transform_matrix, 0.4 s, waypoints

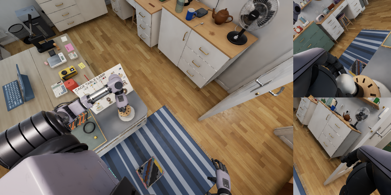R 388 -375 158, 21 12 -97, 91 34 23, 96, tips 15 -12 123, 26 106 124, 5 106 125, -16 106 122, -40 102 103. L 260 350 225, 1 0 -100, 52 85 0, 40, tips 14 -18 124, 23 -73 125, 5 -72 125, -12 -43 56, -28 -40 51. Base. Head 44 67. Camera 202 40 1008, 28 27 -92, 69 -72 0
right matrix: -0.358 0.911 0.207 0.388 0.933 0.340 0.117 -0.375 0.037 0.235 -0.971 0.158; gripper: 0.096; thumb: 0.015 -0.012 0.123; index: 0.026 0.106 0.124; middle: 0.005 0.106 0.125; ring: -0.016 0.106 0.122; little: -0.040 0.102 0.103
left matrix: -0.852 0.523 0.006 0.260 0.523 0.853 -0.004 0.350 -0.007 0.000 -1.000 0.225; gripper: 0.040; thumb: 0.014 -0.018 0.124; index: 0.023 -0.073 0.125; middle: 0.005 -0.072 0.125; ring: -0.012 -0.043 0.056; little: -0.028 -0.040 0.051
base: 0.000 0.000 0.000
head: 0.768 1.172

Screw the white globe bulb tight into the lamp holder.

right matrix: -0.359 0.910 0.206 0.387 0.933 0.340 0.119 -0.375 0.038 0.235 -0.971 0.157; index: 0.026 0.105 0.124
left matrix: -0.819 0.574 -0.006 0.259 0.574 0.819 0.001 0.349 0.006 -0.003 -1.000 0.225; gripper: 0.045; thumb: 0.014 -0.015 0.124; index: 0.023 -0.078 0.125; middle: 0.005 -0.077 0.125; ring: -0.012 -0.041 0.056; little: -0.028 -0.038 0.051
